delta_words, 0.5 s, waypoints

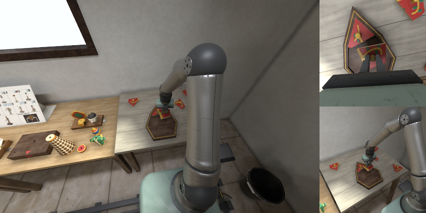R 35 637 514, 0 100 7, 100 0 3, 17. Camera 733, 0 75 66, 100 0 0

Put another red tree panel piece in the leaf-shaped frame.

R right 20 down 10 near 94 cw 11 close 16
